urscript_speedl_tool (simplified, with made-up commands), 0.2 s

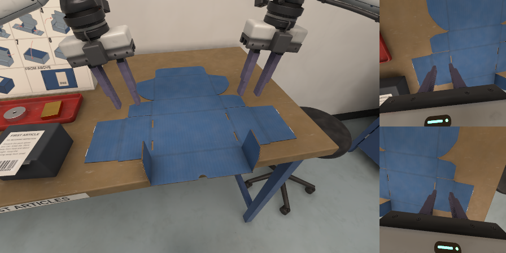R 168 279 410, -13 99 -3, 98 13 14, 40. L -164 280 362, 14 99 0, 98 -13 14, 40. Base. Head -6 46. Camera 374, 0 72 69, 100 0 0

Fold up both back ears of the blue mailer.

right: speedl(in_tool([0.217, 0.059, 0.067, -0.11, 0.00, -0.01]), a=5)
right: rq_move(174)
left: speedl(in_tool([0.218, -0.061, 0.067, 0.13, 0.00, 0.00]), a=5)
left: rq_move(175)
set_base([0.000, 0.000, 0.00])
set_head([0.00, 0.00])
